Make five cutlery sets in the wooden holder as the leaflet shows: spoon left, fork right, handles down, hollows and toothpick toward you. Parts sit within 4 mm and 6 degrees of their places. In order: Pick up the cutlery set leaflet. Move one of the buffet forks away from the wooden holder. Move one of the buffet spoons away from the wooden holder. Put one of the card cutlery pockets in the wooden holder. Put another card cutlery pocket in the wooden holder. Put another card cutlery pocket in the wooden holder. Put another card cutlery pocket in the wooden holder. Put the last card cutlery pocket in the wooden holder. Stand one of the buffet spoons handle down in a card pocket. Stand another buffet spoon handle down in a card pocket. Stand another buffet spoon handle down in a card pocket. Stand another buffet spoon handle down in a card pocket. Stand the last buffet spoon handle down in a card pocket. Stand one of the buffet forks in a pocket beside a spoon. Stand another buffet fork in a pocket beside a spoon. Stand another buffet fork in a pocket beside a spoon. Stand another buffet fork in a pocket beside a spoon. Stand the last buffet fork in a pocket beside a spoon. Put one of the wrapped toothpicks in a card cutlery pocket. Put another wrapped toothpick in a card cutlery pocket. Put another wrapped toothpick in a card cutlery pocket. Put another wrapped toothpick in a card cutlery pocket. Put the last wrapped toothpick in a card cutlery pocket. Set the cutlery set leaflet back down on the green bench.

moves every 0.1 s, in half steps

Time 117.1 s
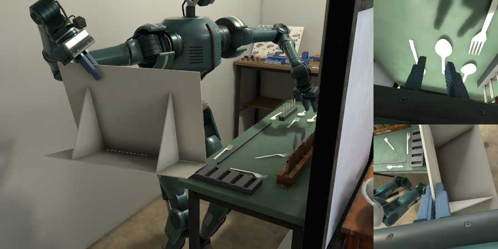C520 R441559508559581503469526409003e398561565 L647638674538589526431509572033e613556725

L523516547497470516500
L518514537497472516500
L513514525497478512500
L509512515500486508500
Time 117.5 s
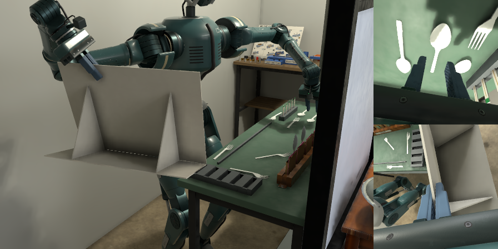C520 R441559508559581503469526409003e398561565 L651642682522593530417502556033e612556726

hold
L502502502500498500500
hold
hold
hold
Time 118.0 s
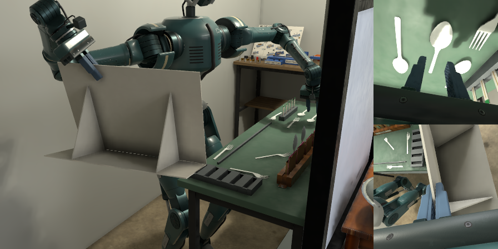C520 R441559508558581503469526409003e398561565 L652643683520593531416500554033e613556726

L502514504500500500488
L505528510
L507534512
L507534510500500500496
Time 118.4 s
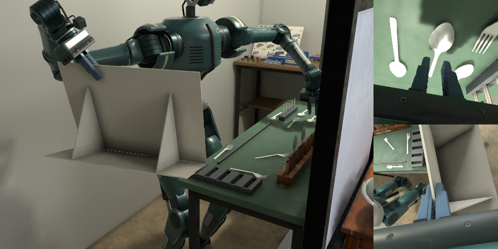C520 R441559508558581503469526409003e398561565 L653647684520593531415500553021e614557724

L505530510
L504522508
L502512504
hold
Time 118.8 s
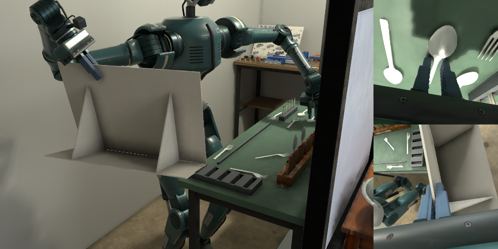C520 R441559508558581503469526409003e398561565 L654652686520593531415500553017e615557723

hold
L500500500500500500483
hold
hold
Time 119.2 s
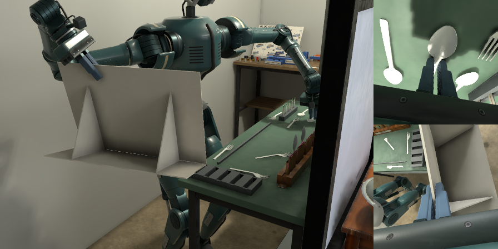C520 R441559508558581503469526409003e398561565 L654652686520593531415500553007e615557723

hold
hold
hold
L498482498498496500500
L496466494494492500500
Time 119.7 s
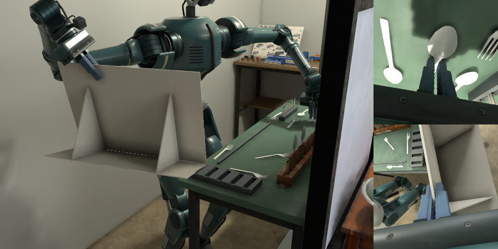C520 R441559508558581503469526409003e398561565 L654651686519593531415500553007e614557723

L491468485486484497500
L486478473480476495500
L478480461478470495500
L473478450476470495500
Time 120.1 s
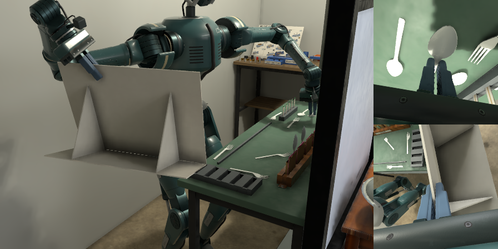C520 R441559508558581503469526409003e398561565 L650645680518596522408509537007e611556727

L466476438476470495500
L462476430476470497500
L458474421476472497500
L455472417476472495500
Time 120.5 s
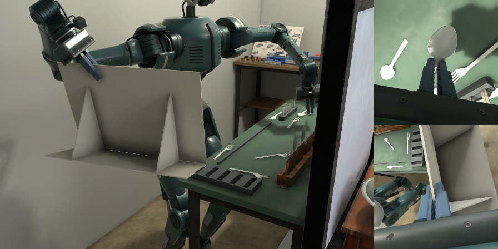C520 R441559508558581503469526409003e398561565 L642639665518598508402517514007e612556727

L451470411476470495500
L449472407476470495500
L450472403478470497500
Re500500498 L452472403478472497500e535492442
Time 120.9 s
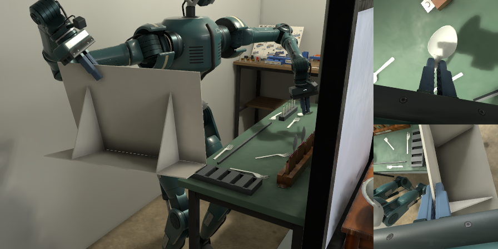C520 R441559508558581503469526409003e398561565 L631633645522598496403521489007e617556719

L452470403476472495500e536490434
L452470403476472495500e534490426
L452472403476470497500
L453472403476470497500
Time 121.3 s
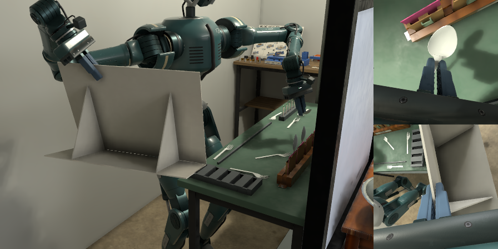C520 R441559508558581503469526409003e398562565 L621626624527595484409520465007e625554702

L455474405476470495500
L457476407476470495500
L463478414476470495500
L469478420476470495500
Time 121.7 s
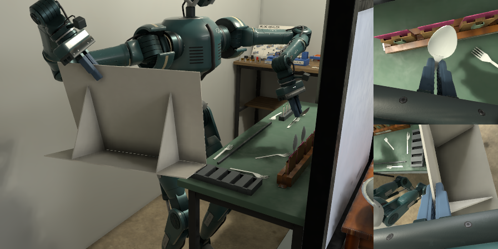C520 R441559508558581503469526409003e398562565 L611621604536590475420516442007e628555681

L472480426476472495500e497504416
L478482435476472495500e492504423
L485486445476472495500e493508442
L493490455476472497500
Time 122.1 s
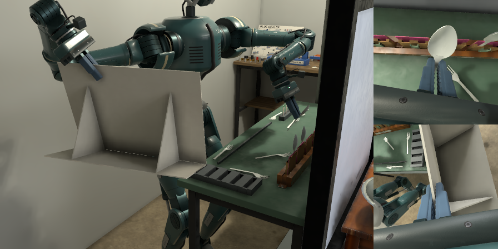C520 R440559508559581503469526409003e398562565 L606617590545584469435507424007e627557665

L500492468482478497500
L505496480488484497500
L505498490492492498500
hold
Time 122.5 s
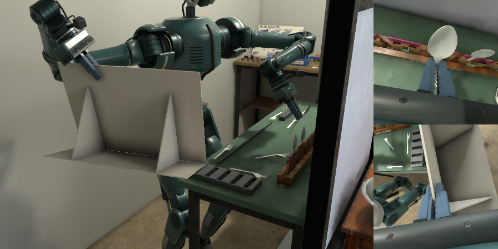C520 R441559508558581503469526409003e398562565 L607616585551579466445499417007e626559660

hold
hold
hold
L506498498496500492500
L510496495491500483500
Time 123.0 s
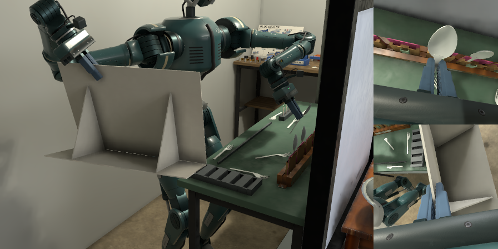C520 R441559508558581503469526409003e398562565 L607616585553578465445500416007e626559660

L513494491483500477500
L515490491480500471500
L517488491480500469500e495504484
L517488491480500469500
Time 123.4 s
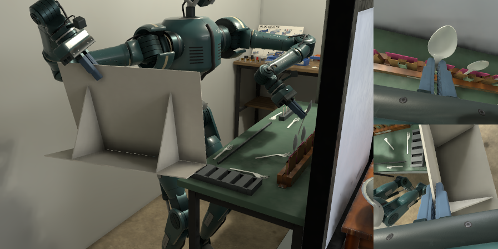C520 R441559508558581503469526409003e398562565 L610614583567560456445500417007e625561658

L515490489482500471500
L515496491485500477500
L519502489491500487500
L521506489
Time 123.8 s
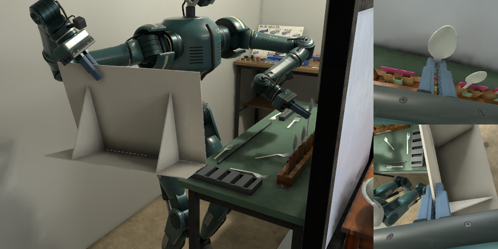C520 R441559508559581503469526409003e398562565 L614613580575543450445500417007e624563655

L514514493
L504522498
L500536500e494516492
L500548500e493518488
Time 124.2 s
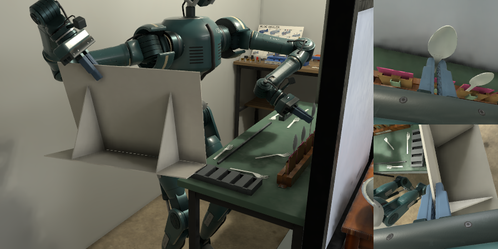C520 R440559508559581503469526409003e398562565 L616618579575543450445500416006e624566655

L498554500
L496556502
L498548502
L500536502
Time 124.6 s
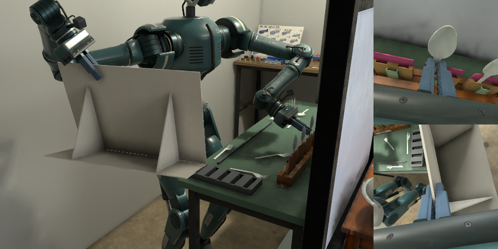C520 R441559508558581503469526409003e398562565 L616629579575543450445500416006e622572653

L498518502
L498506500
hold
hold
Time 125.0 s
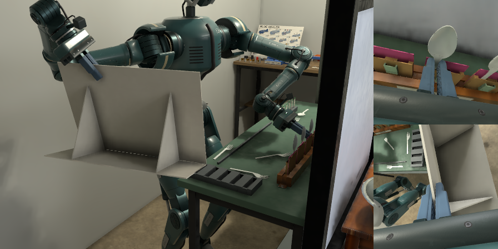C520 R441559508558581503469526409003e398562565 L615632579575543450445500416007e621574653

L500498500500500500510
L500498500500500500507
hold
hold
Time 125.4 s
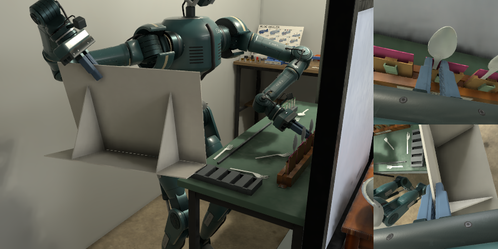C520 R441559508559581503469526409003e398562565 L615632579575543450445500416014e621574653

L500500502
L487492509
L475484519e500494496
L465468524
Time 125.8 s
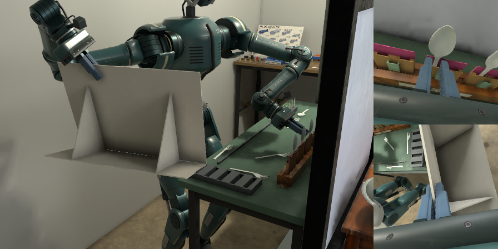C520 R441559508558581503469526409003e398562565 L613630581575543450445500416014e621573653

L460454526
L460438526
L463426524e502472492
L467422522e503468490
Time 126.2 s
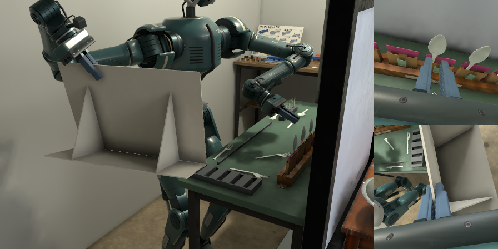C520 R441559508559581503469526409003e398562565 L604617587575543450445499417014e622569652

L471426520e499470488
L477442515
L485460509
L494480504
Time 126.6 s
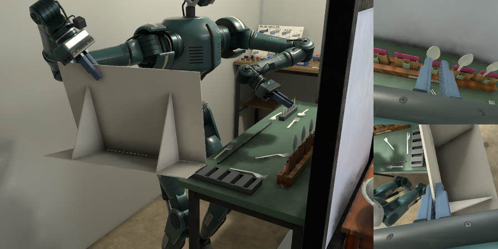C520 R441559508559581503469526409003e398562565 L599605590575543450445500417014e622564651

L498494502
L500500500
hold
hold
L502502502502500498500
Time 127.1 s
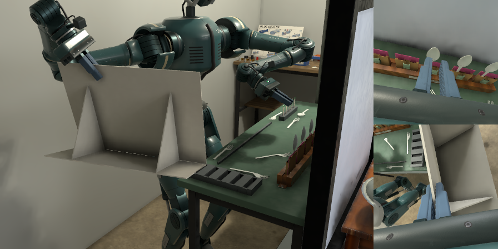C520 R441559508558581503469526409003e398562565 L599604591575543450445500417014e622564651

L506504504506500498500
L514506505510500497500
L522510509516498495500
L527516514522498495500
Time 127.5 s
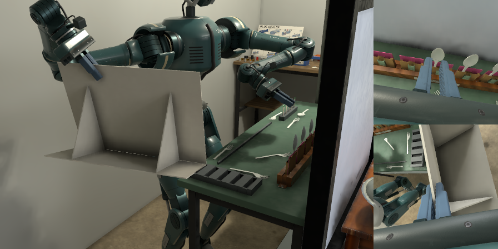C520 R441559508559581503469526409003e398562565 L601605592577545454445508417014e623563652

L533518518526498494500e507502520
L539520522532500494500e506504526
L543526526538500494500e510498529
L548528533542500496500e508496531
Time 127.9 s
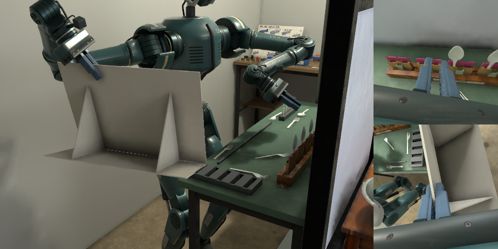C520 R441559508559581503469526409003e398562565 L609610596579551466447530421014e625563657

L552530539546500499500e510496537
L555530545550500501500e510498541
L557532551554502505500
L557534557556502509500
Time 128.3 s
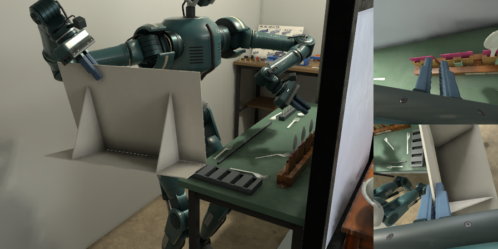C520 R441559508559581503469526409003e398562565 L621617606578561487446556438014e627562666

L556534565557502513500e507494546
L554534571557504519500e505500552
L552534577555506525500
L547534581552508531500
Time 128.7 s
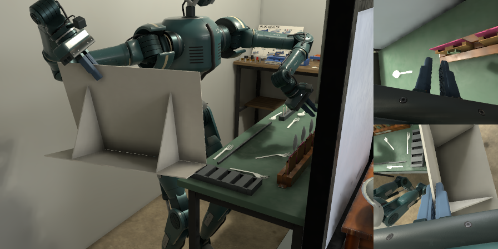C520 R441559508559581503469526409003e398562565 L633624621569571513436569467014e628561676

L541530583548508537500
L537528584544510541500
L531528586537510546500
L525526586531512550500
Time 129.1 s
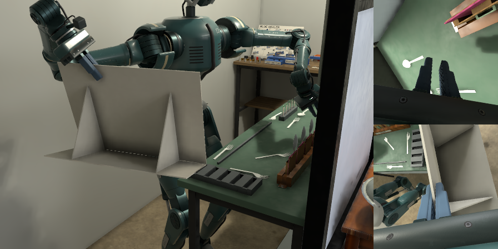C520 R441559508559581503469526409003e398562565 L641631639547581534415552493014e628559689

L519522583523514551500
L515518581515514553500
L512516577507514552500
L510514573499514550500
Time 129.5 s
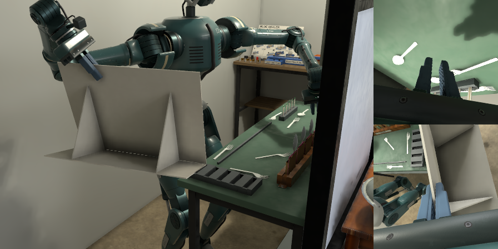C520 R441559508559581503469526409003e398562565 L645635656517590541402516507014e625558702

L506512568491516548500
L504508562485516545500
L505506556480516541500
L507504552474516535500
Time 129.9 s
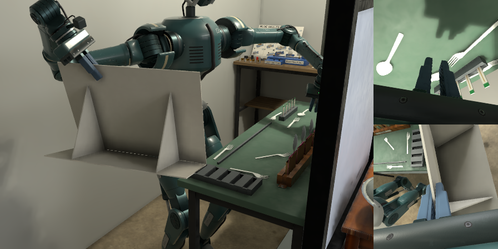C520 R441559508559581503469526409003e398562565 L646637670490595531403484519014e620557715

L507502550470514528500
L509498545469514522500
L512496541467514516500
L512494541465512510500
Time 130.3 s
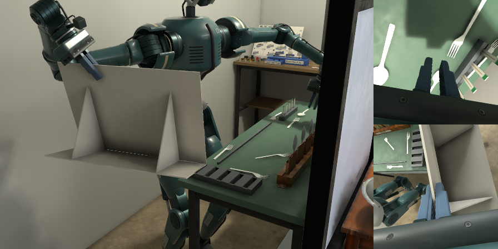C520 R441559508559581503469526409003e398562565 L649637680476596510410474534014e614556724

L512494539466512506500
L514492535468510502500
L514492533472508498500
L514492533474508497500
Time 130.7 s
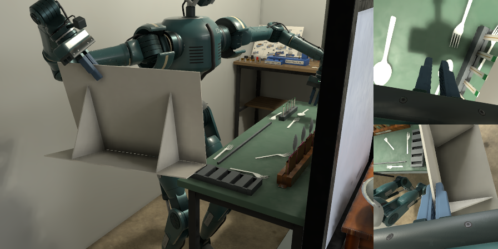C520 R441559508558581503469526409003e398562565 L651635688474596489413482546014e607555732

L514492531476508495500e475502523
L512492527478506493500e477504521
R500498500 L513492525482504493500e479502517
L511492521486504493500e483500513
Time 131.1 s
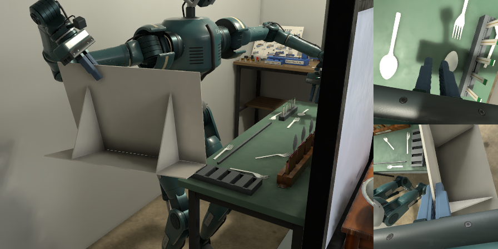C520 R441559508558581503469526409003e398562564 L654633694477594474415494553014e603555736

L509494517488504493500
L505496512490502495500
L503498510494500496500
L502500504498500498500
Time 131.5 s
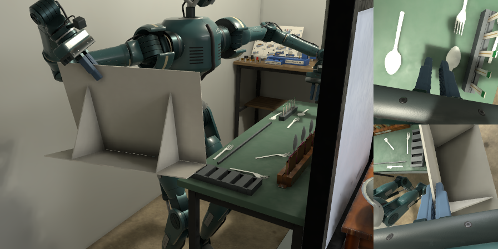C520 R440559508559581503469526409003e398562565 L656633697481593468416501554014e600556738

hold
L500500500
hold
hold
L516496493
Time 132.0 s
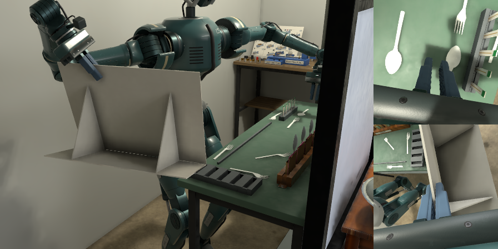C520 R440559508559581503469526409003e398562565 L656632697481593468416501555014e600556738

L533496482500500500519
L552508469
L562524464
L562534462
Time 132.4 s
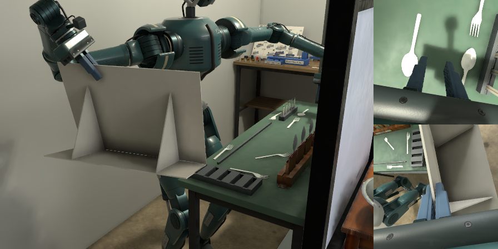C520 R440559508559581503469526409003e398562565 L666634691480593468416501555033e610556729

L556540465
L538538472502500500500
L517532481
L507518490
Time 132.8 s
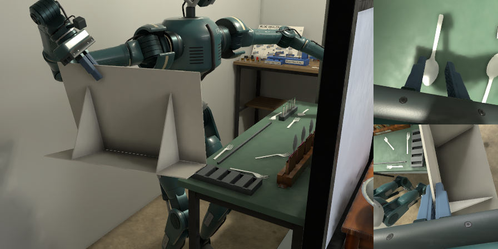C520 R441559508558581503469526409003e398562565 L674642685480593469416500555033e619560716

hold
hold
hold
L498514496498500500488
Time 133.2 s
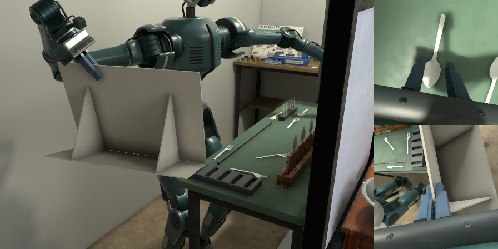C520 R440559508559581503469526409003e398562565 L675643684480593469416501555033e619560715

L495528490e507502486
L493532488
L495530488500498500497
L492528492
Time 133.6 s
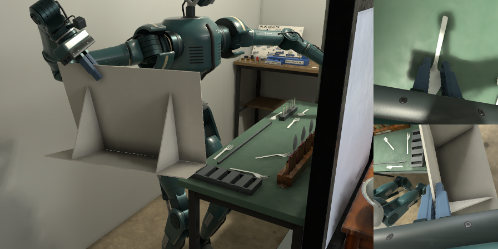C520 R440559508559581503469526409003e398562565 L673650682480593468416501554018e620561712

L494524494
hold
L500504498
L500500500
L500500500500500500482
